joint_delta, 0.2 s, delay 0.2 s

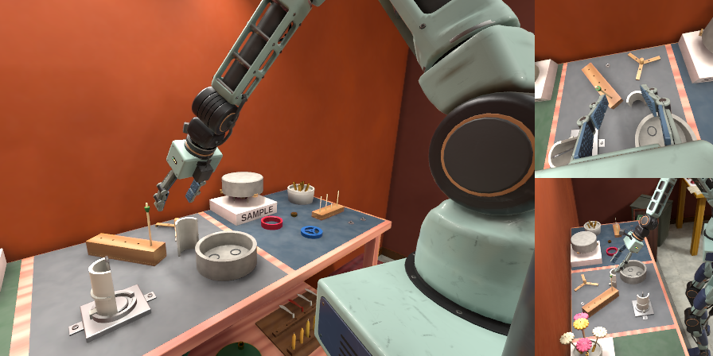R joints -3 32 34 118 69 -17 -75, 543 307 169, 55 30 -78, 47 -88 -1, 73. Torso joints 417. Base. Camera -116 304 389, 91 -33 -26, -34 -94 1

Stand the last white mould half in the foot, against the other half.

R470528479477528425557500 B500500500
